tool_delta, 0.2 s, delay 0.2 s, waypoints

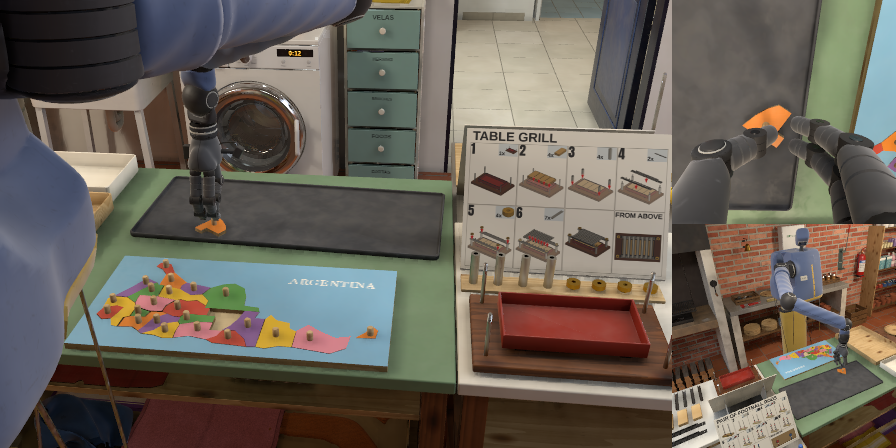R -300 798 1448, -1 100 -5, -14 -5 -99, 14, tips 0 -19 177, 15 17 178, -15 17 178. Base. Camera 1670, -1 50 86, 100 2 0

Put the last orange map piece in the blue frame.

R492480507501500497501t500500500i500500499m500500500 B500500500
